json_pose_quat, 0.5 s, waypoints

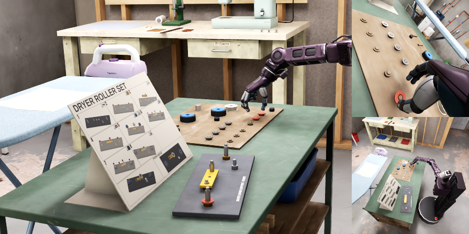R 492 -507 56, 0 0 -100, 94 35 0, 42, tips 13 12 104, 20 66 105, 6 67 105, -8 34 55, -18 33 50. Base. Camera 116 1524 609, 31 -91 -27, -95 -30 -5
{"arm": {"position": [0.492, -0.507, 0.056], "rotation": [0.001, -0.568, -0.823, -0.002], "gripper": 0.042, "thumb": [0.013, 0.012, 0.104], "index": [0.020, 0.066, 0.105], "middle": [0.006, 0.067, 0.105], "ring": [-0.008, 0.034, 0.055], "little": [-0.018, 0.033, 0.050]}, "base": [0.000, 0.000, 0.000]}

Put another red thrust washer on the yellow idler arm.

{"arm": {"position": [0.491, -0.516, 0.041], "rotation": [-0.002, -0.571, -0.821, -0.001], "little": [-0.018, 0.033, 0.049]}, "base": [0.000, 0.000, -0.001]}
